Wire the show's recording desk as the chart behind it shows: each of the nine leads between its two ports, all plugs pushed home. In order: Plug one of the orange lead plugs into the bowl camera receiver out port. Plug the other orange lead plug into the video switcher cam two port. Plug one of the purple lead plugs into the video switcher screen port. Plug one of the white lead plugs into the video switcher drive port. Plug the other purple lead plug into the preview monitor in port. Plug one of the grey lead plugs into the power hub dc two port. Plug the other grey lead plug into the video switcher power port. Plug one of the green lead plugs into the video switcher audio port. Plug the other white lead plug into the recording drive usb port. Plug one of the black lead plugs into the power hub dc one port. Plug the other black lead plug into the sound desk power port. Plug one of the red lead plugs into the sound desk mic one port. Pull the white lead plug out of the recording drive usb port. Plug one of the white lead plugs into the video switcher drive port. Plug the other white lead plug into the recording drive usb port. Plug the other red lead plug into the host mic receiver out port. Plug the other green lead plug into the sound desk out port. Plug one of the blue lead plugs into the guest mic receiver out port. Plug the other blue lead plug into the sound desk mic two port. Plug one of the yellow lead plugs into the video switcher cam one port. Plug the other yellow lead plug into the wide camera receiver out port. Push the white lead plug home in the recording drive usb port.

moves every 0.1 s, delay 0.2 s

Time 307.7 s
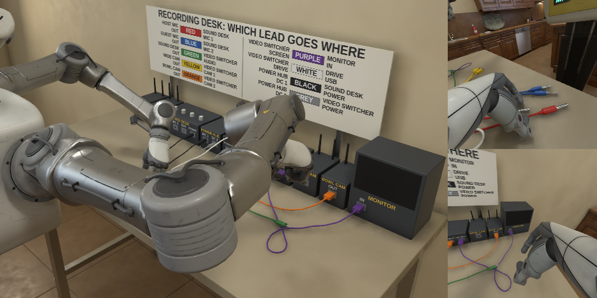C527 R535629470494591542599500512010t517532622i518569624m507547580r489543571e489579361 L439682553461591484462501593016t515474624i518430624m507453580r489457571e377600599

L521495508
L515500507t501497499
L510500505
L506500503
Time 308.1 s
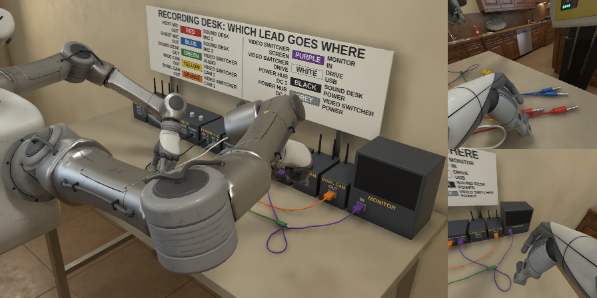C527 R535629470494591542599500512010t517532622i518569624m507547580r489543571e489579361 L448679556461591484462501593011t516469623i518430624m507453580r489457571e384600596

L503500502
L501500501
L500499500
hold
